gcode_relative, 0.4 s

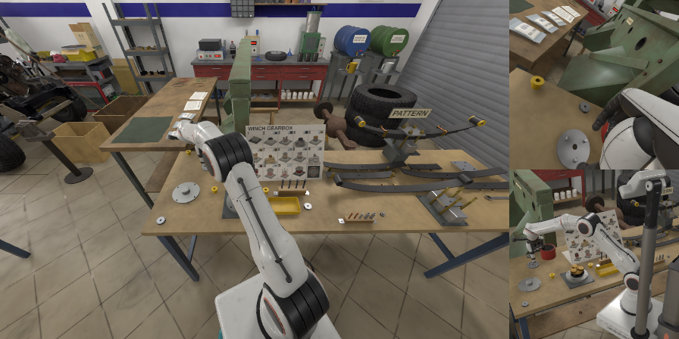R 839 34 72, 0 0 -100, 78 -62 0, 42, tips 21 23 177, 22 110 178, 8 62 106, -14 57 94, -31 56 85. Base. Camera 18 122 720, 66 -31 -69, -42 -91 0

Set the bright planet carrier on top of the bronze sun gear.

G91 G1 X9.2 Y2.2 Z-0.9 A-0.1 B-0.1 C1.9 S42.3
